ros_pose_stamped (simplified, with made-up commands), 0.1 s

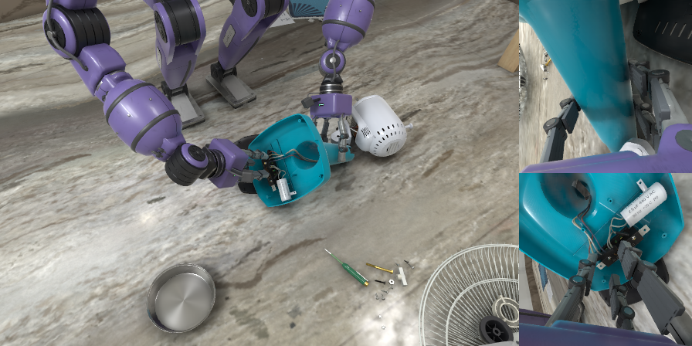R 433 -51 107, -16 78 -61, 11 -60 -79, 26. L 492 149 70, 59 -38 -71, -81 -26 -53, 68. Camera 931 -348 778, -54 33 -78, 53 85 -1
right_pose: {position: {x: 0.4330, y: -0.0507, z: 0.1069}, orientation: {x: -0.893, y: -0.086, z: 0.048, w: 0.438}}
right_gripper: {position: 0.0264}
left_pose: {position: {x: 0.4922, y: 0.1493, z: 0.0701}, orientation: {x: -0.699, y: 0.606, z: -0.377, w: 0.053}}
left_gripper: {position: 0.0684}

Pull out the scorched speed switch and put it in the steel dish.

right_pose: {position: {x: 0.4375, y: -0.0532, z: 0.0983}, orientation: {x: -0.889, y: -0.013, z: 0.073, w: 0.452}}
left_pose: {position: {x: 0.4916, y: 0.1502, z: 0.0700}, orientation: {x: -0.697, y: 0.609, z: -0.374, w: 0.059}}
left_gripper: {position: 0.0498}
